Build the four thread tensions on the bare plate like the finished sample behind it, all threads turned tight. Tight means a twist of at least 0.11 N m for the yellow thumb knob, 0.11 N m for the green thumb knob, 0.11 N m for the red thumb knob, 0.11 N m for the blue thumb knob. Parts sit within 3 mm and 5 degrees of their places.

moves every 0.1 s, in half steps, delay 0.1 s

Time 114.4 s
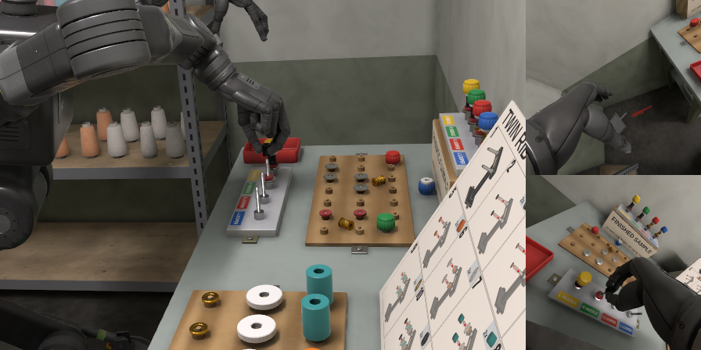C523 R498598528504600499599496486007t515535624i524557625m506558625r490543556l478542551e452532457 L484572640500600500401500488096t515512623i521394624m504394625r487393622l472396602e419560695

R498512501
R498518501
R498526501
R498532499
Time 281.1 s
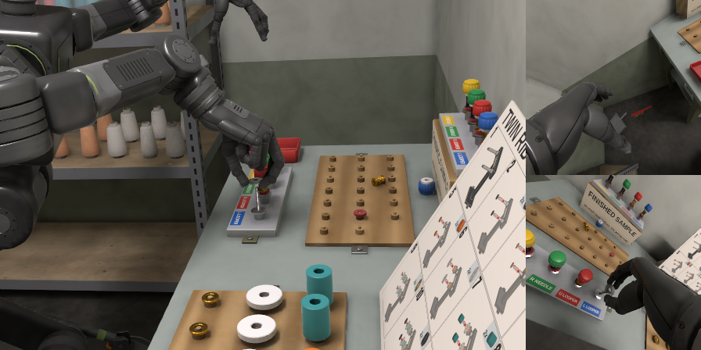C523 R493600498503600499599497486019t516529624i524564625m506562625r490543556l478542551e425550434 L484572640500600500401500488096t515512623i521394624m504394625r487393622l472396602e419560695

R498512499
R498516499
R498526501
R498536501
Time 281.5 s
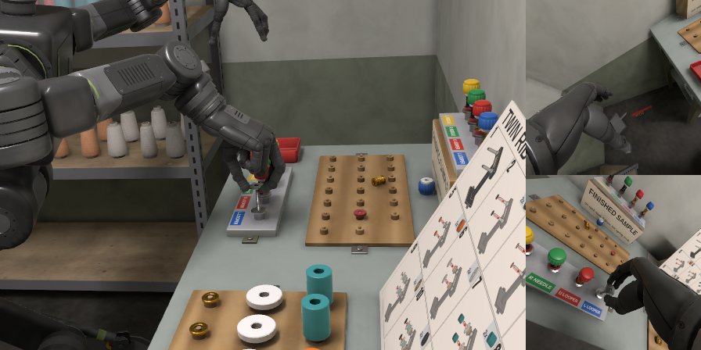C523 R493603498503600499599497486019t516529624i523564625m506562625r490543556l478542551e425550434 L484572640500600500401500488096t515512623i521394624m504394625r487393622l472396602e419560695

R498540501
R498534501
R498522501
R498510501
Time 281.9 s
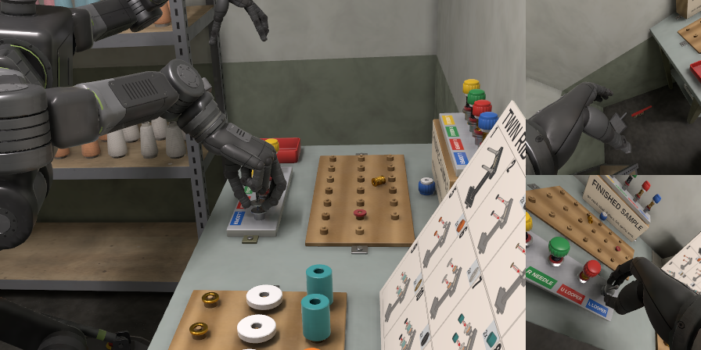C523 R493610498503600499599497486019t516529624i523564625m506562625r490543556l478542551e426552434 L484572640500600500401500488096t515512623i521394624m504394625r487393622l472396602e419560695

hold
hold
hold
Rt500504499i500497499m500499500
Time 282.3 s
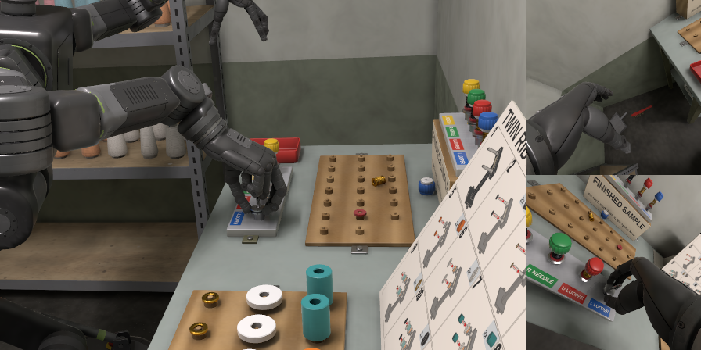C523 R493612498503600499599497486019t516529624i523564625m506562625r490543556l478542551e426552434 L484572640500600500401500488096t515512623i521394624m504394625r487393622l472396602e419560695

Rt501500500i500499500m500499500
Rt500499500i500501500m500501500
Rt500498500i500502500m500502500
Rt500498500i500502500m500503500
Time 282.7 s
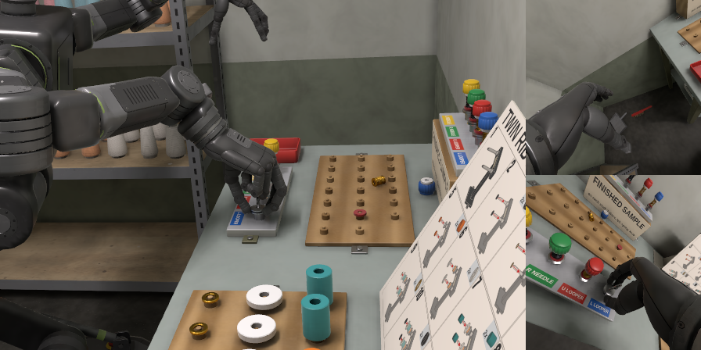C523 R493612498503600499599497486021t516528624i524565626m506563625r490543556l478542551e426552434 L484572640500600500401500488096t515512623i521394624m504394625r487393622l472396602e419560695

R498496501t500497500i500503500m500503500
R498486501i500503500m500504500r500500501l500500501
R498470501m500504500r500498503l500498504
R498444501t500499500r501497504l500499503
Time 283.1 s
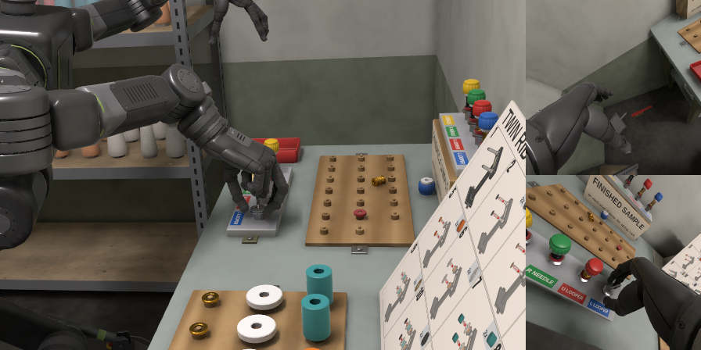C523 R493611498503600499599497486028t515525624i524569625m506567625r490543557l478542551e426552434 L484572640500600500401500488096t515512623i521394624m504394625r487393622l472396602e419560695

R502426499i500501500m500502500r500499505l501498505
R524424497t500499500r500499503l500500503
R551442496r500500502l500500503
R582478495r500500502l500500502e542466523
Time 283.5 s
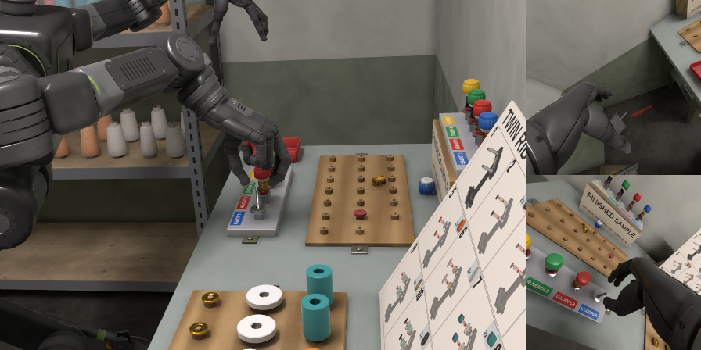C523 R496598498503600499599497486030t515524624i524570625m506569625r490541562l478540556e426550434 L484572640500600500401500488096t515512623i521394624m504394625r487393622l472396602e419560695

R600512494r500500502
R606536492r500500502
R606544492r500500502l501500501
R596540493r500500502
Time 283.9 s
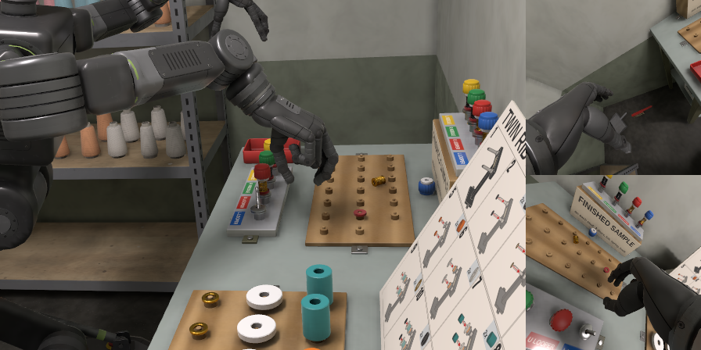C523 R515601496502600499599498486031t515524624i524570626m506569625r490540564l478540558e435545440 L484573640500600500401500488096t515512623i521394624m504394625r487393622l472396602e419560695

R585536492r500500502
R567530495l500499501
R551522496
R530512497
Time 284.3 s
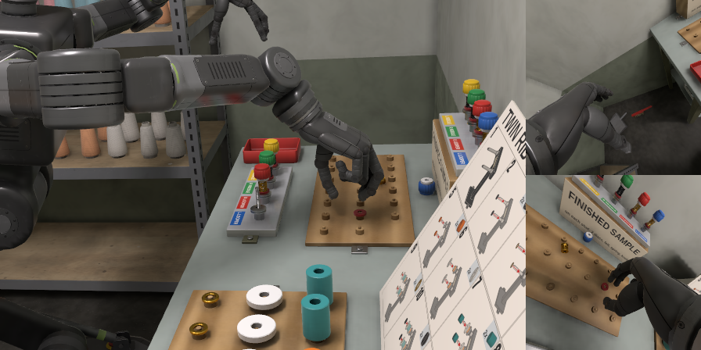C523 R531608495502600499599497486031t515524624i524570626m506569625r490540566l479539559e446545446 L484572640500600500401500488096t515512623i521394624m504394625r487393622l472396602e419560695

R514504498e511498509
R504502499e503496503
Re503496503
hold
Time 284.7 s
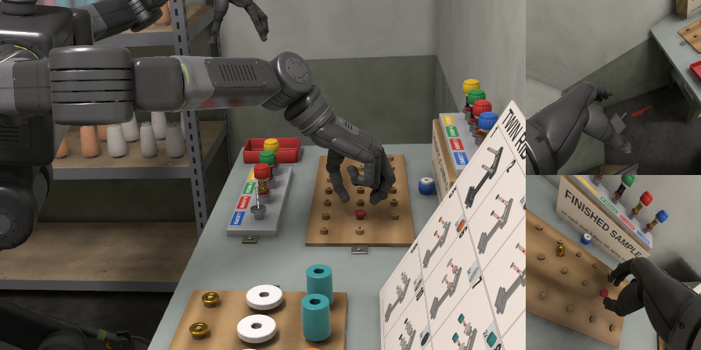C523 R534609495503600499599497486031t515524624i524570626m506569625r490540566l478539560e448545448 L484572640500600500401500488096t515512623i521394624m504394625r487393622l472396602e419560695

hold
hold
R498506501t500501500i500498500
R496516501t500506499i499496499m500497499r500500498l501500499
R496526501t500501500i500498500m500499500r500500499l501500500
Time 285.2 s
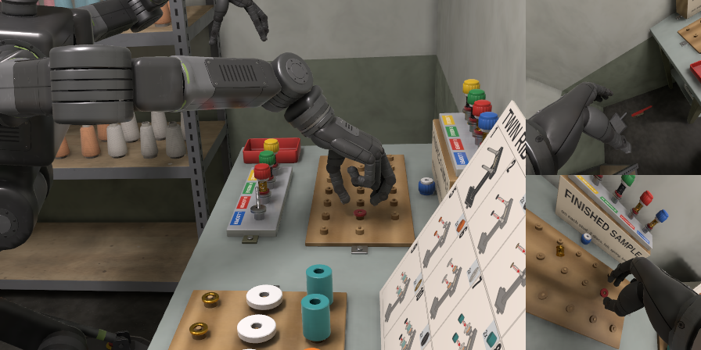C523 R534609495503600499599497486030t515524624i524570625m506569625r490540566l478539560e448545448 L484572640500600500401500488096t515512623i521394624m504394625r487393622l472396602e419560695

R498528501t500506499i500497499m500497499r500500499l501500499
R498520501t500497501i500502501m500501501r500500501l500500501
R498512501i500502500
hold
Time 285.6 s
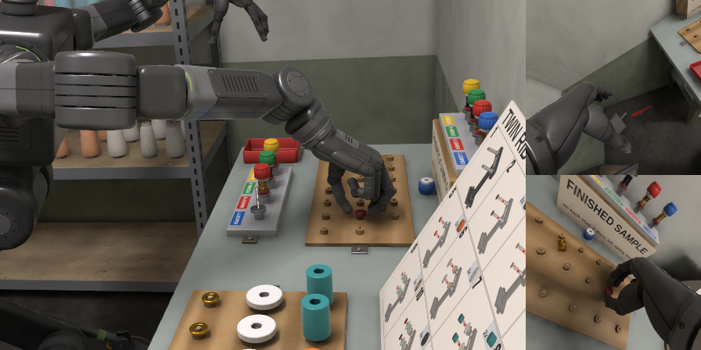C523 R534614495503600499599497486024t515528623i524567625m506567624r490540565l479539559e449547449 L484572640500600500401500488096t515512623i521394624m504394625r487393622l472396602e419560695

hold
hold
R499496498500502500500t500503500i500498500m500497500
Rt500509500i500492500m500492500
Rt500504500i500496500m500497500
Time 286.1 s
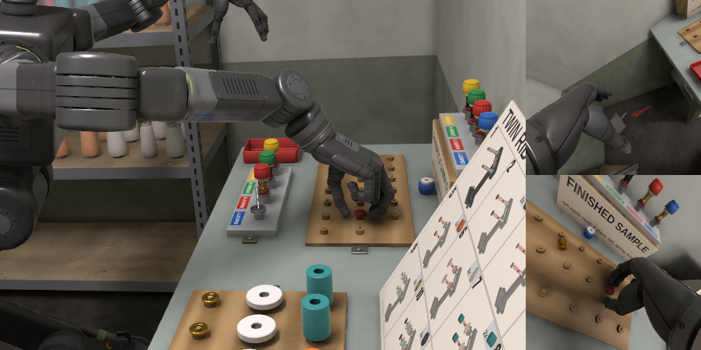C523 R534615495503600499599497485027t515526624i524568625m506567625r490540566l479539560e449547449 L484572640500600500401500488096t515512623i521394624m504394625r487393622l472396602e419560695

R498498501t500506499m500498499r500500499l500500499
Rt500501500i500498500m500498500r500500501
R498496501t500504500i500496500m500495500
R496488501t500499500
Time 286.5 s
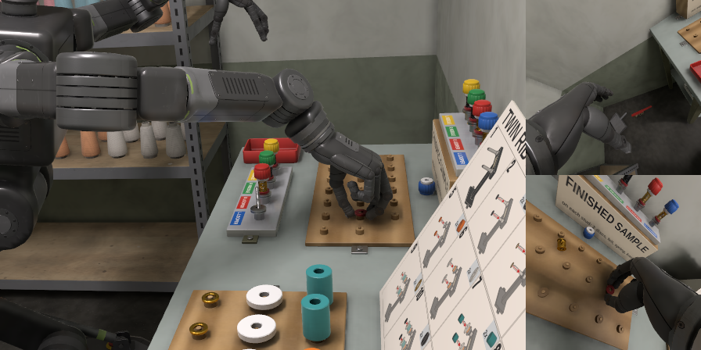C523 R534615495503600499599497485017t515531624i524564625m506563625r490540566l478539559e449547449 L484572640500600500401500488096t515512623i521394624m504394625r487393622l472396602e419560695

R490478501t500502500i500499500m500500499r500500499
R468470503t501508498i499498499m500499499r500500498
R443464504t501515496i499496498m500497498r500500497l501500497
R419456507t501515495i499494498m500494498r500500497
